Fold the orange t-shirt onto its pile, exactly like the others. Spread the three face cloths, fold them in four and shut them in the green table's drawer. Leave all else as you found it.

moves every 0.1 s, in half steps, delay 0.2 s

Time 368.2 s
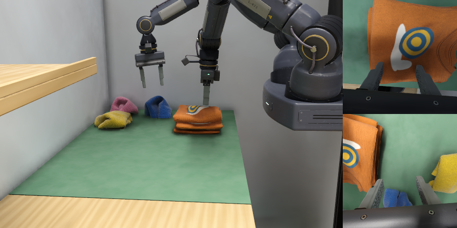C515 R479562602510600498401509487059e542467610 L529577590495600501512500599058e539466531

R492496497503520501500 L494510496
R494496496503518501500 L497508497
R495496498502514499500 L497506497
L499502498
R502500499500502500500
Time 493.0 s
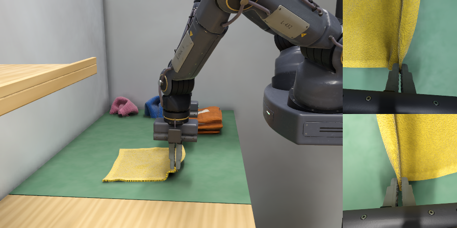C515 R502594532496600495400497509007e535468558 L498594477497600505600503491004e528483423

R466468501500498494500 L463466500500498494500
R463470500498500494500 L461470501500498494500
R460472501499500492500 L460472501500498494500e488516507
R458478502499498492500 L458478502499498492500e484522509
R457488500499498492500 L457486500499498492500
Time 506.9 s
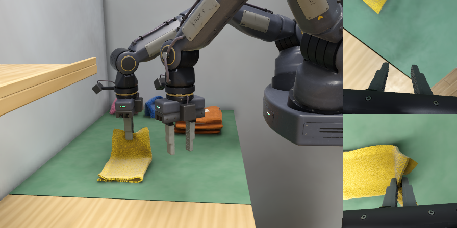C515 R465585511501599510509490599008e530493535 L503577458499600500587500550040e545465419

R500488478509500501500 L531504496500484500500
R502492488 L517500500499490498500
R503496497502500499500 L509498501
L503498501500500500500
R503500503
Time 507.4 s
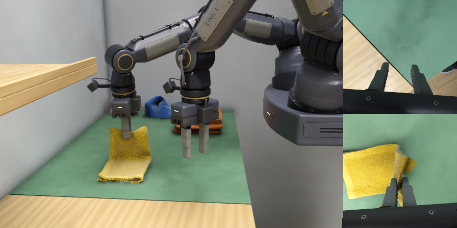C515 R464582505501598518510482598008e531501529 L511579457500600500578500562040e548461420

hold
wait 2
R502498506500502500500 B500500501
R502498510 B500500503
R502498514500502500500 B500500505
R503498518500502500500 B500500507
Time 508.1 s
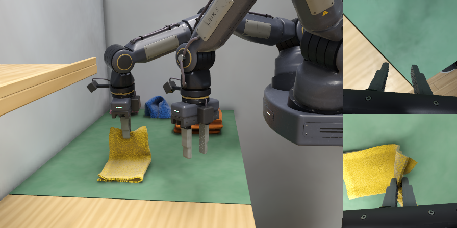C515 R464582505502598518510482598008e531502529 L511579456500600500578500562040e549461420

R502498521500504500500 B500500510
R502498525501506502500 B500500512
R501498530501506502500 B500500513
R501498534500506500500 B500500515
R501498539500506500500 B500500517
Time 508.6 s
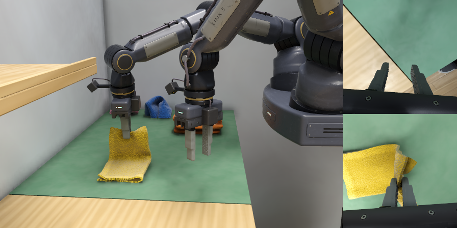C515 R464582505502598518510482598008e530498528 L513579453500600500576500565040e552461418

R499498541500508500500 B500500518
R498496544500508500500 B500500520
R501498545500508500500 B500500521
R501498549500508500500 B500500522
R501498551502510499500 B500500523
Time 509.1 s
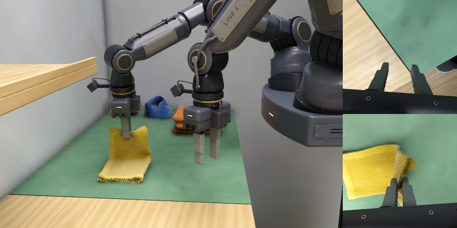C515 R464582506502598517510483598008e528493527 L518579446500600500572500570040e558461414

R499498552502510499500 B500500524
R499498552500510500500 B500500525
R499498552500510500500 B500500524
R499498552500510500500 B500500524
R499498552500510500500 B500500524
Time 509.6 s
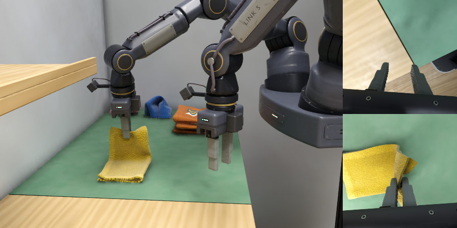C515 R464582506502598518510482598008e526487526 L524579438500600500565500576040e567461410

R499498552500510500500 B500500524
R499500552500510500500 B500500524
R499498550501508502500 B500500523
R500498548501508502500 B500500521
R499498546500508500500 B500500521
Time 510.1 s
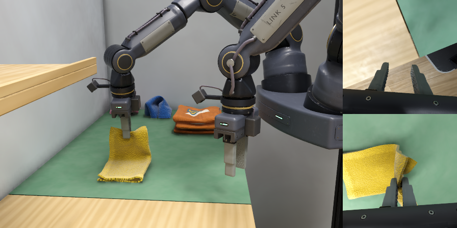C515 R464582506502598517511482598008e523483524 L532579431500600500558500581040e577461406

R500498543500508500500 B500500520
R499498541500508500500 B500500519
R500498537502506499500 B500500516
R498498533502506499500 B500500515
R500498528500506500500 B500500513
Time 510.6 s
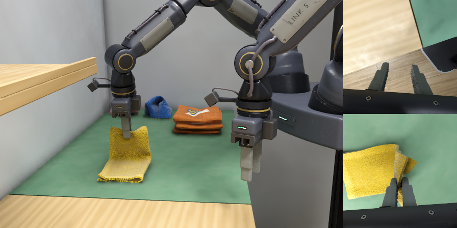C515 R464582506502598518510482598008e522479523 L538579425499600500552500585040e585461404

R501498523 B500500511
R502498521500502500500 B500500509
R500500517500502500500 B500500507
R501500513500502500500 B500500505
R501498508500502500500
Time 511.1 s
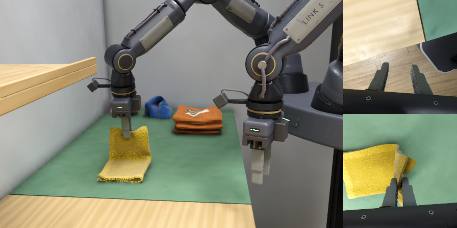C515 R465582506502598518510482598008e521477521 L542579422499600500549500587040e591461402

hold
R501498502
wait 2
R499500487502500499500
R497502471504500500500
R496502458506500500500
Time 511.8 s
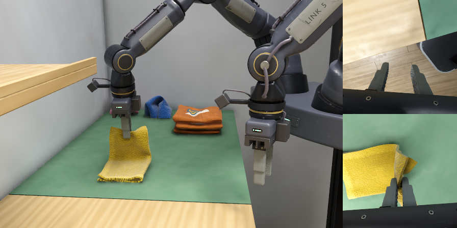C515 R464582506502598518510482598008e520477521 L543579421499600500548500588040e592461402

R495504457506500500500
R496508458506498500500
R497512460
R498516462504500500500
R497522465504500500500
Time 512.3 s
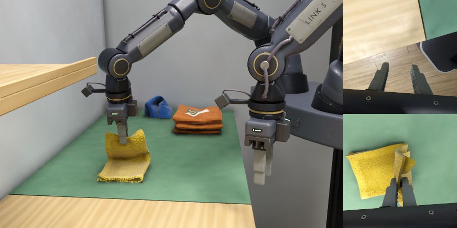C515 R463583496502597523510477597008e521485515 L543579421499600500548500588040e592461402

R497526467504500500500
R496530469
R498530473502500499500
R500528478502500499500
R500516489
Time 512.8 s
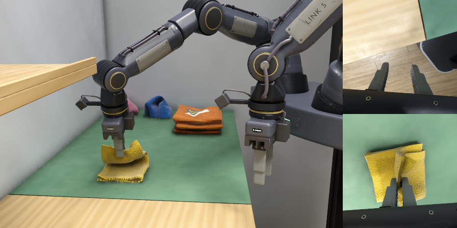C515 R462589485502596526510474596008e520499509 L543579421499600500548500588040e592461402

hold
hold
hold
R502506495
R503512490500500500519
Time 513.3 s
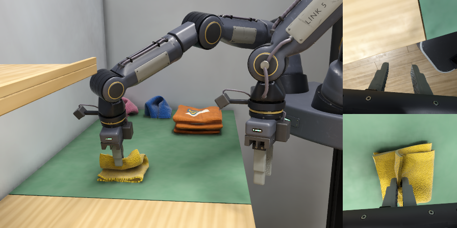C515 R461593482503596527510473596008e519507508 L543579421499600500548500588040e592461402

R502510488498500501500
R501500491496500502540
R500492489492500501529
R500486485487500501522
R503464480479500502500
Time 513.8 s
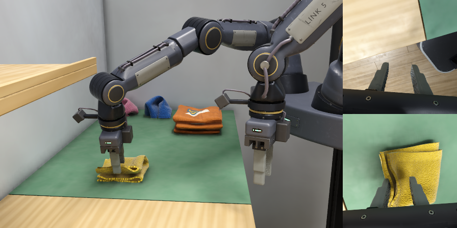C515 R461595479502597525510475596041e519510507 L543579421499600500548500588040e592461402

R506440478473500502504
R511426495471500503500
R515428520476500503500
R513452521484500502500
R506482510
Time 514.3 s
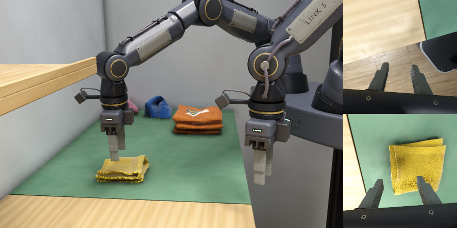C515 R462583476500600505510495599060e520492511 L543579421500600500548500588040e592461402

hold
hold
R502514510
R505532517500500500497
R506548526
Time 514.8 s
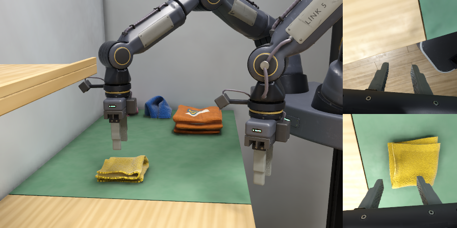C515 R463579477500600500510500599060e521482516 L543579421500600500548500588040e592461402

R505554528
R506556530
R508554529
R505542524500500500500
R503532518
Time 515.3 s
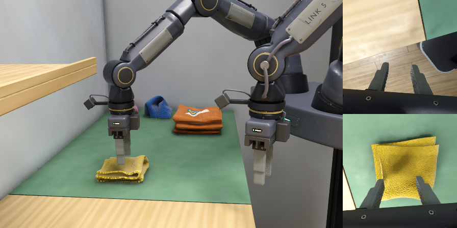C515 R464593484500600500510500599057e518486517 L543579421499600500548500588040e592461402

R502518510
R502506506500500500497
hold
hold
hold
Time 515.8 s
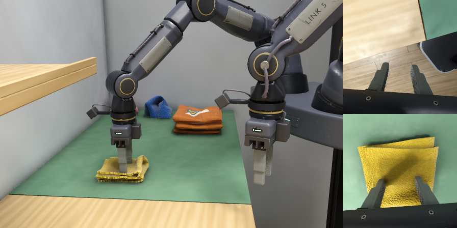C515 R465599487500600500510500599054e517489518 L543579421499600500548500588040e592461402

hold
R501502502
R501504502500500500503
R502504504
R502504504
R501504502
R501504502
hold
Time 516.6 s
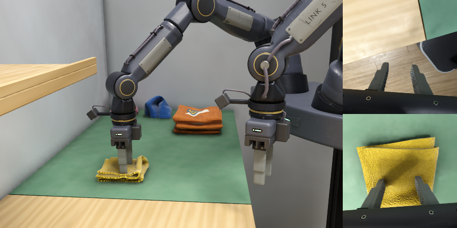C515 R465599487500600500510500599054e516490518 L543579421499600500548500588040e592461402

hold
R503502501
R511504500
R518504497
R523502493499500498497
R525502492
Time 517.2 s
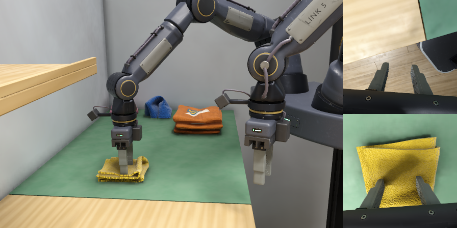C515 R466600487500600500510500599057e517490517 L543579421500600500548500588040e592461402

R525502492
R526504494500500500509
R523504493
R523502493
R525502492
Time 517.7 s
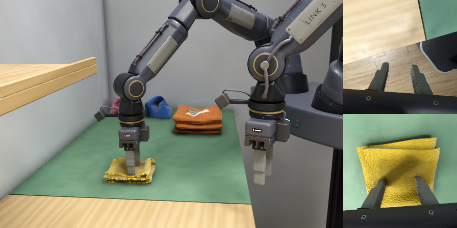C515 R471600485500600500510500599054e519487516 L543579421500600500548500588040e592461402

R526504494
R526504494
R526502494
R525502492
R525504492
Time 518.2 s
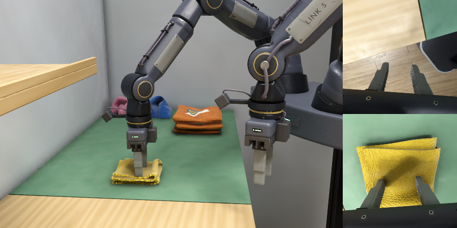C515 R476600483500600500510500599056e521485514 L543579421499600500548500588040e592461402

R525504492
R524502495
R516502498
hold
hold
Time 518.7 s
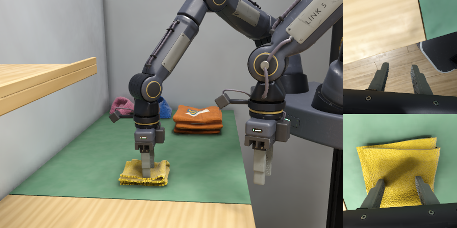C515 R481600481500600500510500599056e523483512 L543579421499600500548500588040e592461402

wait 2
R506504500
R517502495
R529502491
R535502490
R533502491
R533502491
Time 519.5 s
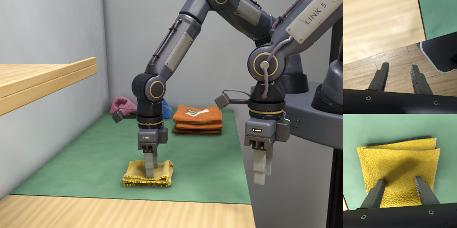C515 R484600479500600500510500599056e525482511 L543579421499600500548500588040e592461402

R534502488
R535502490
R533502491
R533502491
R534502488
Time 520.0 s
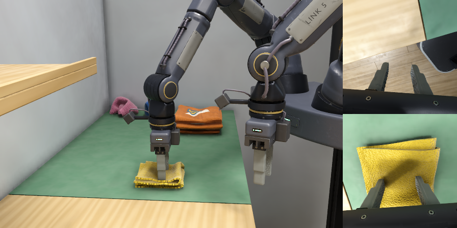C515 R492600476500600500510500599056e529479508 L543579421499600500548500588040e592461402

R535502490
R533502491
R533502491
R534502488
R534502488
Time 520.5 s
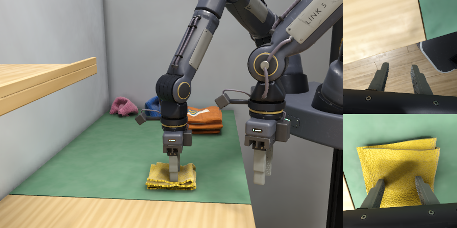C515 R499600474500600500510500599056e533478505 L543579421499600500548500588040e592461402

R533502491
R535502490
R533502491
R535502490
R535502490
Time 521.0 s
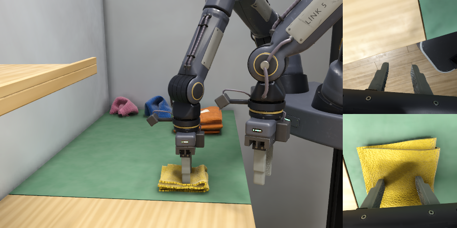C515 R507600471500600500510500599056e538476502 L543579421500600500548500588040e592461402

R535502490
R532502489
R532502489
R535502490
R535502490
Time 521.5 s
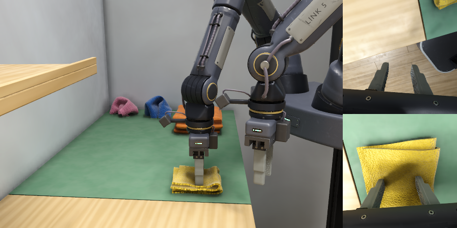C515 R515600468500600500510500599056e543475499 L543579421499600500548500588040e592461402

R535502490
R535502490
R533502491
R521502494
hold
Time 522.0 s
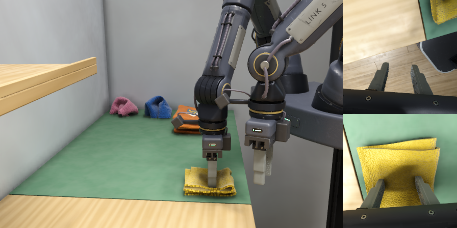C515 R523600465500600500510500599056e548474497 L543579421500600500548500588040e592461402

hold
R503496501
R503474501
R499450503
R494438507498500501500
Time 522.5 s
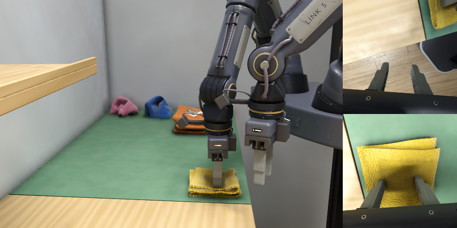C515 R525599464500600500510500599056e549474496 L543579421500600500548500588040e592461402

R489436511498498501500
R483442522499496503500
R473444535500496506497
R466448548501494508500
R461450557501492508500
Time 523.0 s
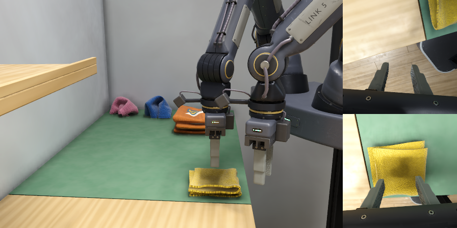C515 R523585466499600499509501600056e551463503 L543579421499600500548500588040e592461402

R458454562501492508500
R456458563499492509500
R459462560499492509500
R464466555501494508500
R472474544503496507497
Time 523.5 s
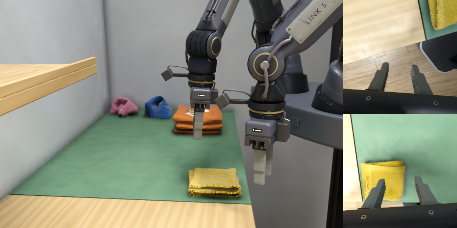C515 R512572480492600499502501600053e551452515 L543579421500600500548500588040e592461402

R479480532502496506500
R489488520
hold
hold
hold
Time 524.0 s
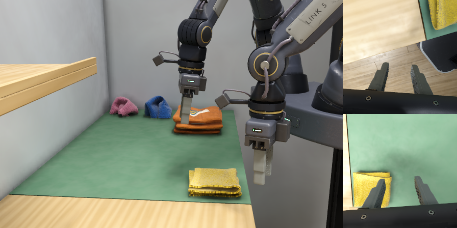C515 R505566490487599500498500600050e551447523 L543579421499600500548500588040e592461402

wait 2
B500500496
B500499485
B500499469
B500499452
B500498441
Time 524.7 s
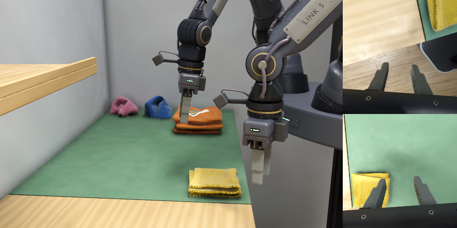C515 R505566492487599500499500600050e551447524 L541579422499600500550500587040e590461403

B500498434
B500498431
B500498431
B500498439
B501498450
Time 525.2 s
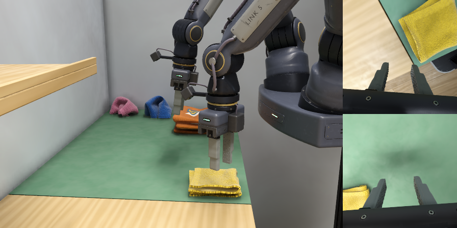C515 R502566517487599503521500598050e554447538 L522579441500600500567500574040e565461411

B501498463
B500499481
hold
hold
hold
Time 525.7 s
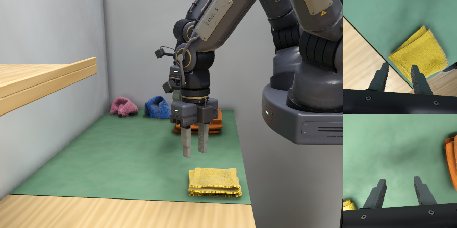C515 R503566536488599505537500593050e558447548 L511579458500600500578500562040e549461421

hold
hold
hold
R490498519504498500500
R476498538509496501500
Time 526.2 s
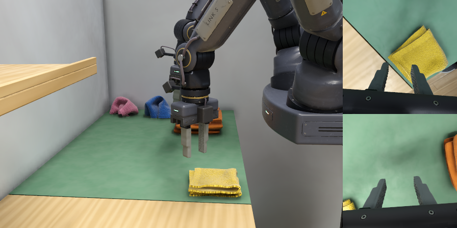C515 R503566536488599505537500593050e558447548 L511579458500600500578500562040e549461421

R467500552511496500500
R463500558513494501500
R459498564516494502500
R456498567518494501497
R452498573518492501500
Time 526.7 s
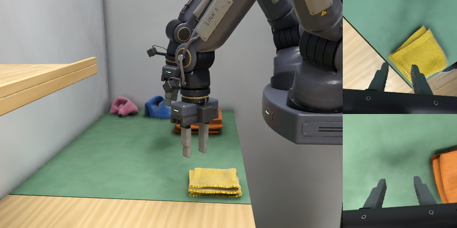C515 R495566547487598514533491594050e554449549 L511579458500600500578500562040e549461421

R451498576518492501500
R450498579518492501500
R451498576518492501500
R453498575518492501500
R455500570518494501500
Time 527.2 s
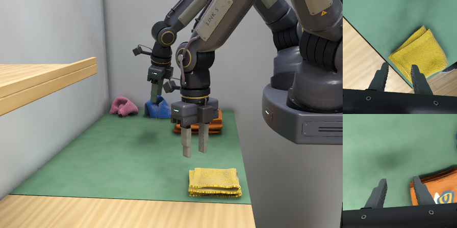C515 R482566567485595528526476593047e548455551 L511579458500600500578500562040e549461421

R455502570518494501497
R456504572518492501500
R456510572516492502500
R455518574516492502500
R452528578518492501500
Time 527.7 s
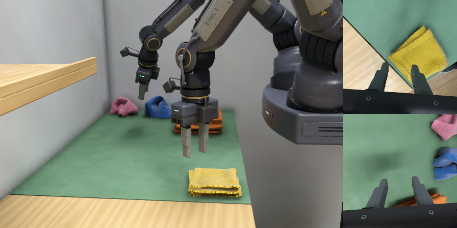C515 R469567585482589542520461590044e540462553 L511579458500600500578500562040e549461421

R452532578518492501500
R454536577518492501500
R455536576518492501497
R458538571516492502500
R460536566514492503500
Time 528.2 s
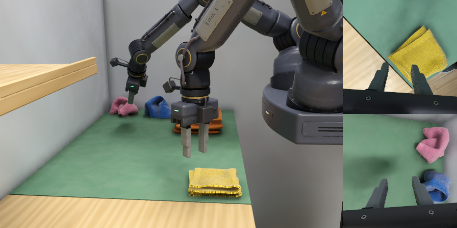C515 R456575606478581554514448584044e529477557 L511579458500600500578500562040e549461421

R465532557513492501500
R470530553512494502500
R475524540510496503500
R482516531507496501500
R492506516
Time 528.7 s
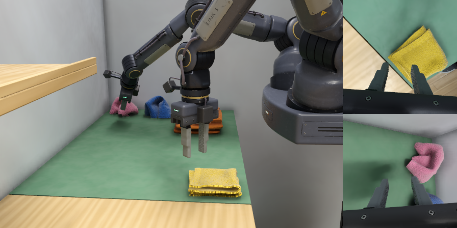C515 R446584621474574562510438578041e522494564 L511579458500600500578500562040e549461421

hold
hold
hold
R502500506499492498500
R502500510498484494500
R502500514497478493500
